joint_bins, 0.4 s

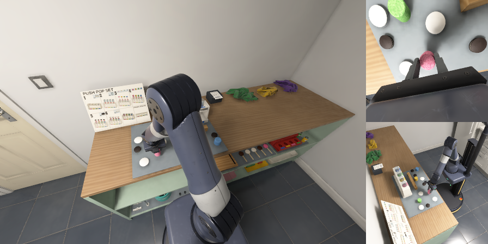R joints -26 37 105 -16 24 38, 461 166 79, 27 1 -96, 1 -100 0, 38. Torso joints 576. Base. Head -17 46. Camera 18 131 743, 67 -20 -72, -28 -96 0

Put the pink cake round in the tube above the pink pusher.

149 108 97 154 176 81 86 128 128 128 128 128 128
